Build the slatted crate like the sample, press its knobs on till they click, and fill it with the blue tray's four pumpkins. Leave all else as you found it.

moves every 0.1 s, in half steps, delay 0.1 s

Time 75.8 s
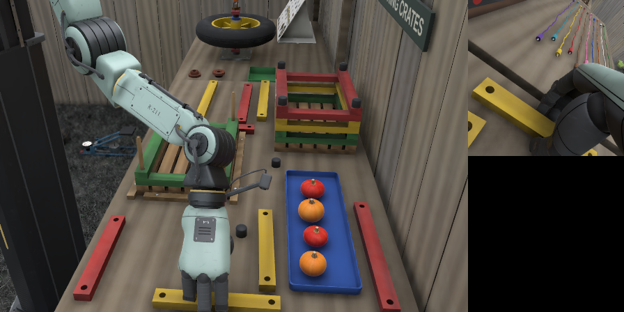C531 R489651387500600500492500400030t519531649i531580650m508580650r486549579e428568474

R500498500t500502499i500497499m500499499
R495484509500502502500t501514496i499492498m500494497r500500499
R489466523500504500500t502525492i498488496m499489495r500500496
R482454540t503527491i498487496m499488495
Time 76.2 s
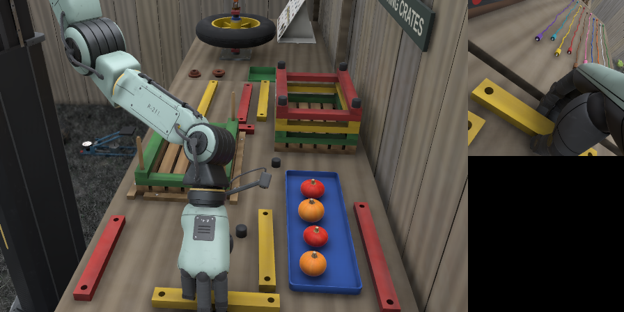C531 R489649388500600500491500400026t519533649i531577650m508578650r486549579e425570477

R480448554500502500500i498486495m499487495r500500496
R478446568500502502500i498486496r500500497
R477448578500502502500r500500497
R474452585r500501497
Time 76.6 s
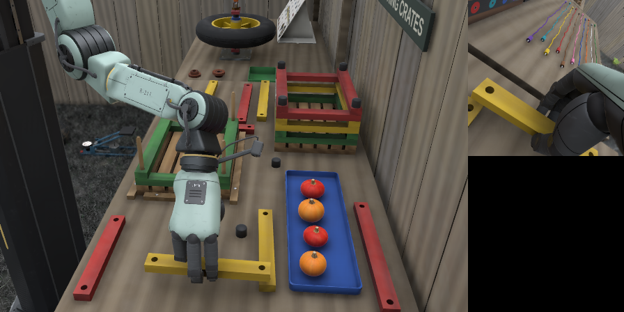C531 R484637401500600500489500401024t519534649i531577650m508577649r486549574e416577489

R473452591
R472452597m500488496r500501497
R474456597t502524493r500501497
R476460598
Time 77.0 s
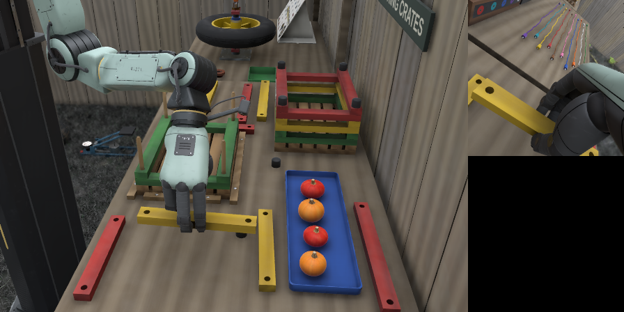C531 R478627421500600499489499401024t519534649i531577650m508578650r486550570e405581501

R476462600502498500500t502523493i498487496m499489496r500501498
R474462599t502522493i498488496r500501498
R474464599t502521494m499490496r500501499
R477466594504498503500i498489497
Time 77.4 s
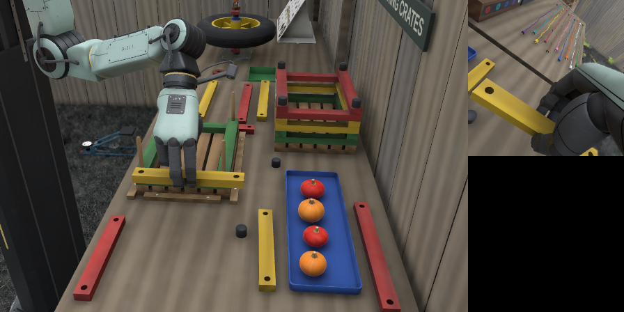C531 R473618443501600499490499401024t519534649i531577650m508577650r486551567e394583509

R480470588
R483476576502498500500
R485480565
R487486547
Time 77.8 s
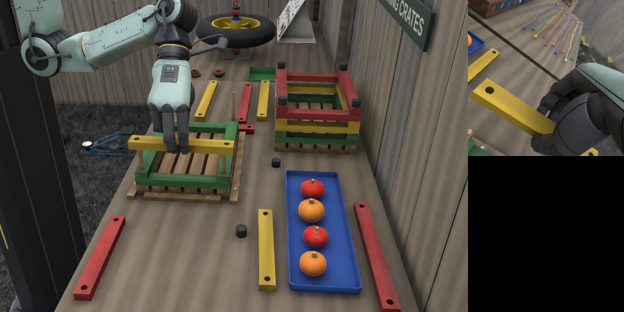C531 R469613460501600499491499400025t519534649i531577650m508577650r486552567e388583511

R494492529
R498498514
hold
Rt502520494
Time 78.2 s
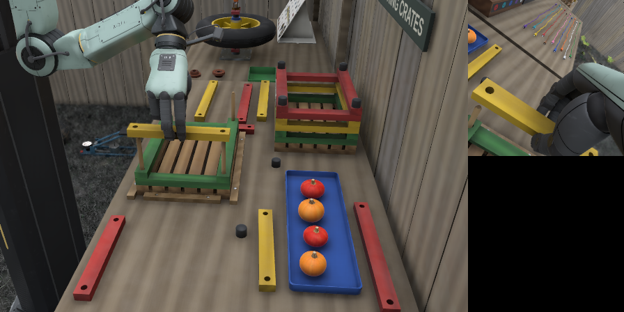C531 R467611467500600500491500400025t519534649i531577650m508577650r486552567e386583511

R500500500
hold
hold
R501506510
R501512518
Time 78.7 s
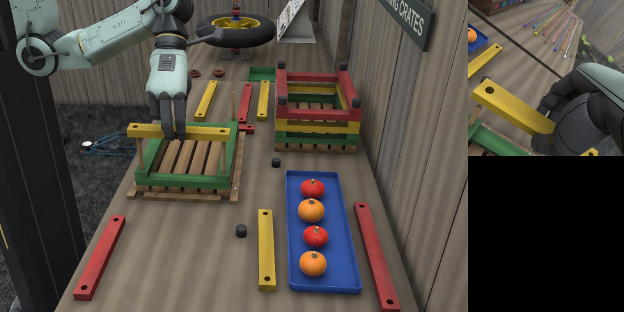C531 R467611467500600500491500400025t519534649i531577650m508577650r486552567e385583511

R500510516
R499506510500500498500
R499506504
R502508500
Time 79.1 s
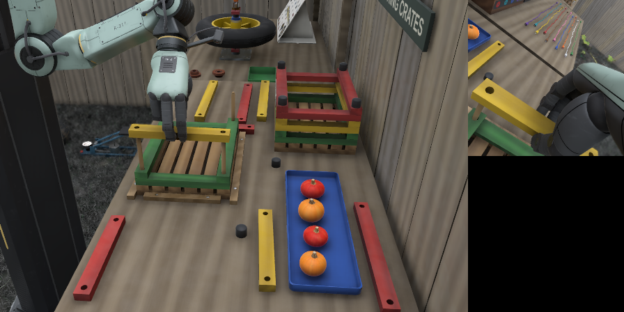C531 R467613470501600500491500400025t519534649i531577650m508577650r486552567e384583511

R500512500
R500516500
R500522500
R500528500
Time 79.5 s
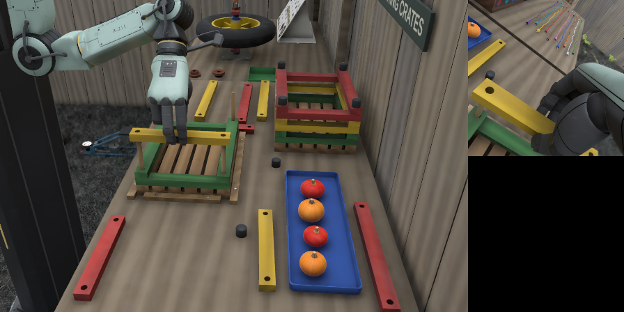C531 R467616470501600500491500400025t519534649i531577650m508577650r486552567e383583511

R500544500
R500558500
R498560500
R498554502
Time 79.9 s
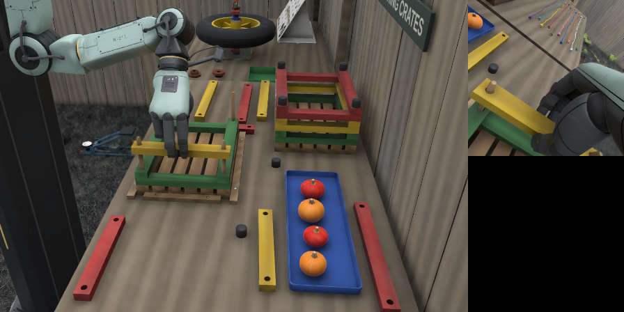C531 R467625470501600500491500400025t519534649i531577650m508577650r486552567e381583512

R500540502
R500526500
R500512500
hold
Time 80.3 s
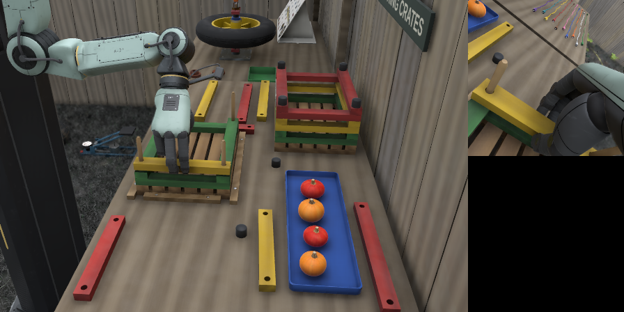C531 R467635470501600500491500400025t519534649i531577650m508577650r486552567e380582512

hold
R500500500t502516496i499491497m500492497
Rt501505499i500497499m500497499
Rt500499500i500501500m500501500
R500496500498498500500
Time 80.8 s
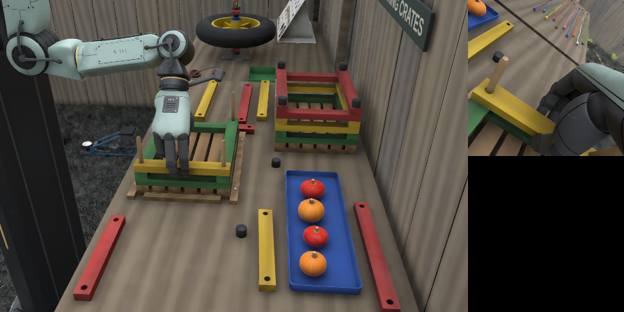C531 R467635470501600500491500400025t520533649i531577650m508578650r486552567e380582512

R502486500498492500500i500501500m500501500
R502476498500484500500t500500499i500501500m500501500
R506472497498476500500t500497500i500503500m500503500
R513472494496470499500t500494500i499507500m500506500r500499503
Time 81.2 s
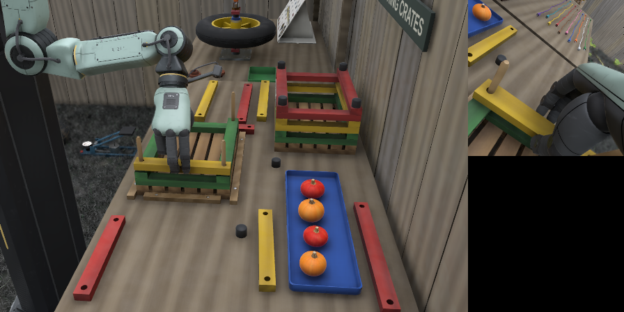C531 R468631470501600499500499400029t519532648i531579650m508579650r486552567e377582512

R520476487496466499500t500496501i500506500m500505500r500499506
R523482479494464499500t500498500i500503500r500499506
R526490473492464499500r500499507
R529494468492464497500r500499506
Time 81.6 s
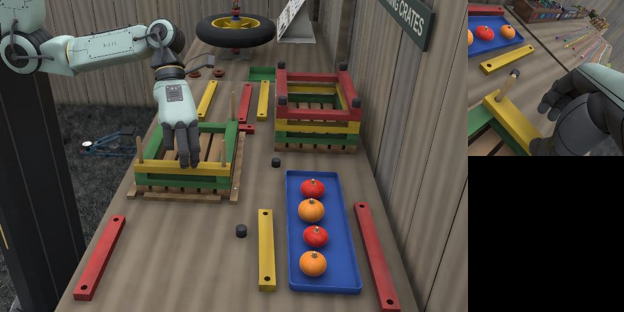C531 R472627466502600496526495404039t519527649i531585650m508585650r486550573e375582513

R532500460493464495500r500498505
R533504454493464495500
R535510452493464495500
R537516451493464495500
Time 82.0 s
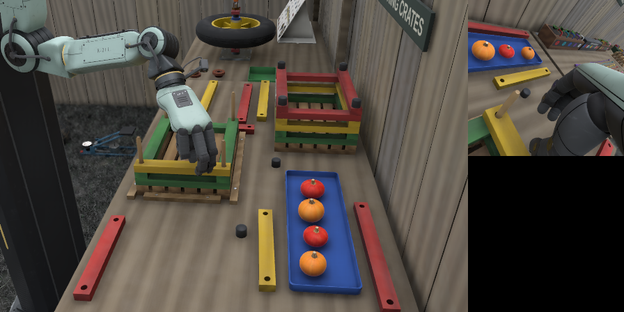C531 R480627457505599492552490415039t519527649i531585650m508585650r486548579e377582515

R538518447493464493500
R536520444493464491500
R534522446493466491500
R533524450493466491500
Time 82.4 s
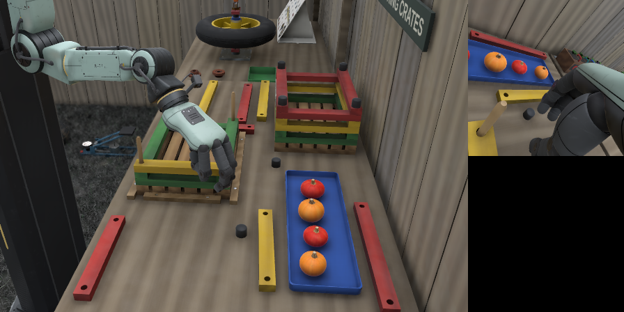C531 R487631447511599489571484431039t519527649i531585650m508585650r486548579e382583515

R531524452495468491500
R529524452495470493500
R528524456495468493500
R526526457497468494500
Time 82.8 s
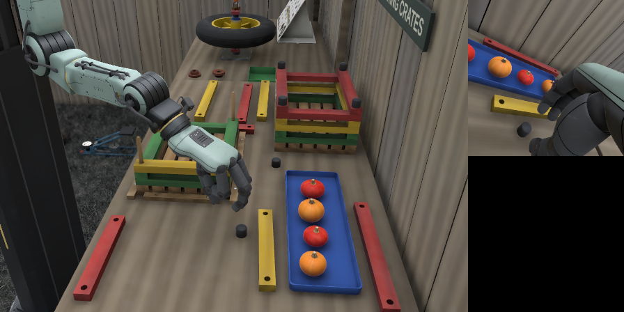C531 R495637435520597489586477454039t519527649i531585650m508585650r486548579e393583507

R522526459497468494500
R521526463499466494500
R521526467499466494500
R516526472499468494500
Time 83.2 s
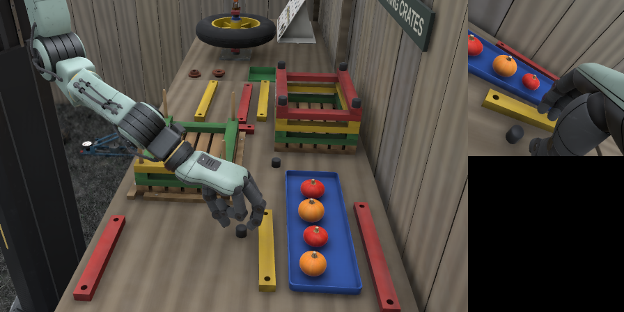C531 R500642427526596493593473474039t519527649i531585650m508585650r486548579e400582498

R511524481499472496500
R506520489498480498500
R503514494500488498500
hold
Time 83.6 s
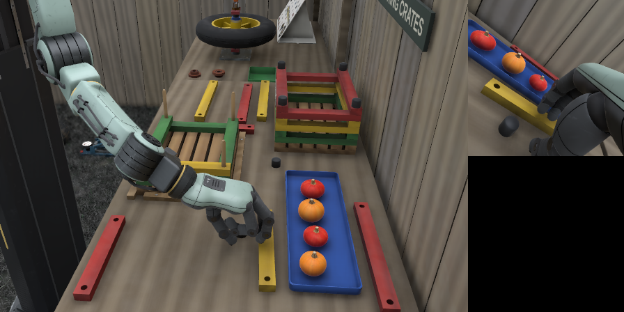C531 R503647423531595498595469495039t519527649i531585650m508585650r486548579e407578486

hold
R500500502
hold
hold
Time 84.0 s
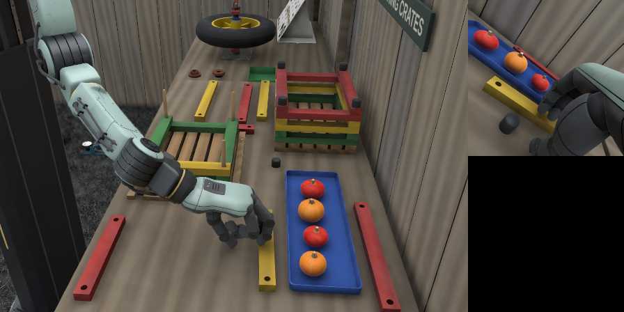C531 R503648423531595499595469496039t519527649i531585650m508585650r486548579e407578486

Rt500503500i498502500m498503500
Rt501516500i496514500m497511500
Rt504528495i496516501m498516503
Rt505528493i498514501m499516503
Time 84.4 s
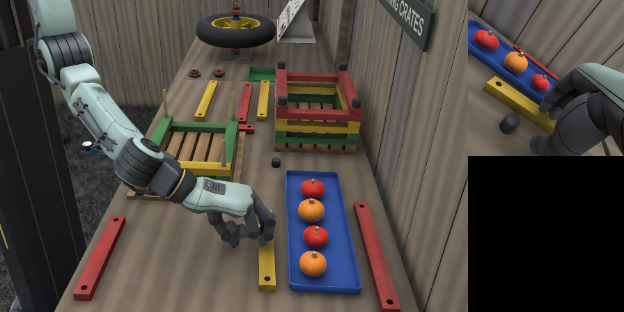C531 R503648423531595499595469496035t521541648i527597651m506595651r486548579e407578486

Rt505529490i499508501m500516502
Ri500507500m500515500
Ri500507500m500513499
Rt501504498i500507500m500512498
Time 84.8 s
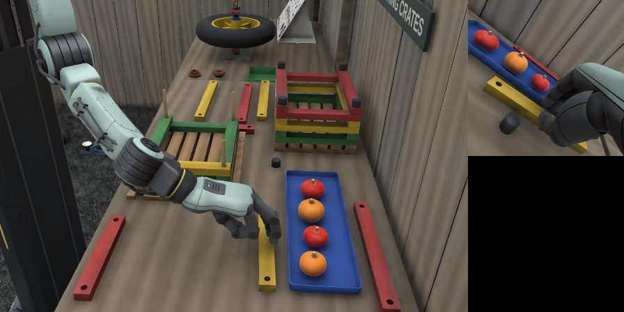C531 R503648423531595499595469496023t526569639i527607652m506614653r486548579e407578486

Ri500505500m500511497
Ri500505500
Ri500505500
Ri500506499
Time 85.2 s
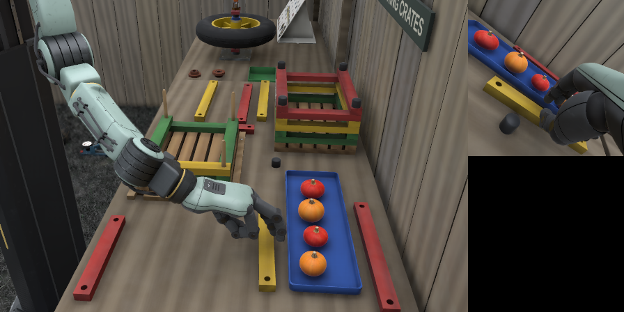C531 R503648423531595499595469496030t526570638i527614652m506625650r486548579e407578486

R500502500i500508498
R500510500i500508498
R500518500
R500530500
